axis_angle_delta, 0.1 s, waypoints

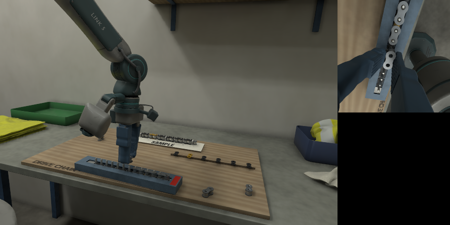R 325 -289 74, -6 2 -100, -98 21 6, 16. Base. Camera -247 -481 345, 97 13 -22, 14 -99 5

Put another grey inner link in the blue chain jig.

position: 0.1 0.1 -0.3; rotation: -0.60 -0.19 0.78 0.1; gripper: 1.0
base: 0.0 0.1 0.0
